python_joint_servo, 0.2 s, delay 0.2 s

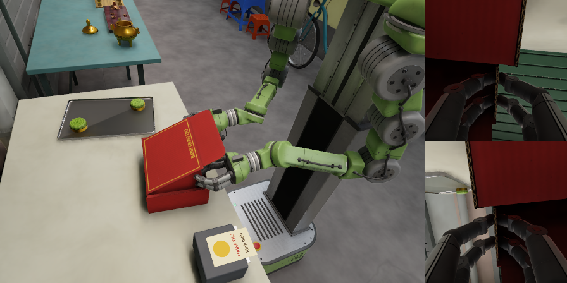R joints -43 -36 13 119 90 64 152, 453 -117 126, 97 -16 -17, 18 98 8, 0, tips 18 -7 146, 18 6 146, -18 7 146, -18 -6 146. L joints -24 -32 6 124 126 29 133, 485 100 126, 98 -10 -18, 9 99 -7, 0, tips 18 7 146, 18 -6 146, -18 -7 146, -18 6 146. Torso joints 688. Base. Camera 674 520 722, -33 -64 -69, -92 38 9
right.servo_j([-0.751, -0.628, 0.234, 2.076, 1.562, 1.122, 2.654])
right.gripper.move(0.000)
right.move_thumb(0.018, -0.007, 0.146)
right.move_index(0.018, 0.006, 0.146)
right.move_middle(-0.018, 0.007, 0.146)
right.move_ring(-0.018, -0.006, 0.146)
left.servo_j([-0.423, -0.564, 0.098, 2.163, 2.208, 0.508, 2.327])
left.gripper.move(0.000)
left.move_thumb(0.018, 0.007, 0.146)
left.move_index(0.018, -0.006, 0.146)
left.move_middle(-0.018, -0.007, 0.146)
left.move_ring(-0.018, 0.006, 0.146)
torso.move(0.688)
base.move(0.000, 0.000, 0.000)

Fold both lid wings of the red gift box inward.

right.servo_j([-0.777, -0.604, 0.179, 2.018, 1.417, 1.116, 2.813])
right.move_thumb(0.019, 0.015, 0.134)
right.move_index(0.018, -0.025, 0.126)
right.move_middle(-0.018, -0.023, 0.127)
right.move_ring(-0.018, 0.022, 0.128)
left.servo_j([-0.426, -0.522, -0.005, 2.136, 1.912, 0.399, 2.692])
left.move_thumb(0.018, -0.014, 0.134)
left.move_index(0.018, 0.022, 0.128)
left.move_middle(-0.018, 0.023, 0.127)
left.move_ring(-0.018, -0.022, 0.128)
